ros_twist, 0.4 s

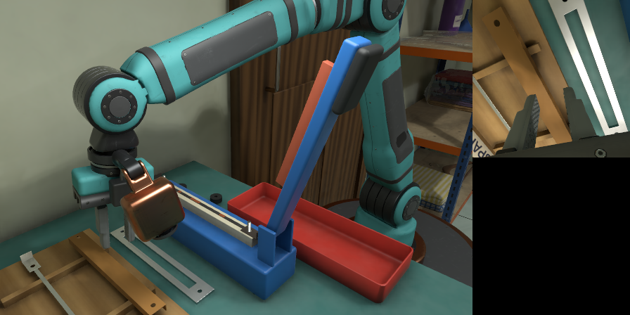R 855 -33 72, 11 2 -99, -99 4 -11, 29. Camera 990 464 442, -54 -72 -43, -80 61 0

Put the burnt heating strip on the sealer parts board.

twist: {linear: {x: -0.148, y: -0.115, z: 0.064}, angular: {x: 0.53, y: -0.63, z: -1.24}}
gripper: {position: 0.022}
